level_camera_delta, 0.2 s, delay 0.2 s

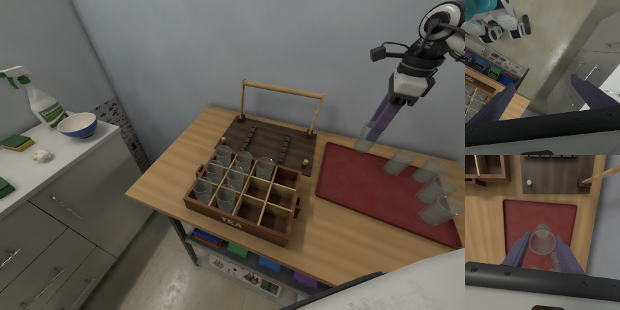R 405 329 421, 1 100 1, 51 -1 86, 55. L -394 200 77, 0 100 0, -96 0 -30, 128. Base. Head -17 46. Camera 522, 0 72 70, 100 0 0

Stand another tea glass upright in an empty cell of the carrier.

R405503469499469501494 L500500500 B500500500 E501500
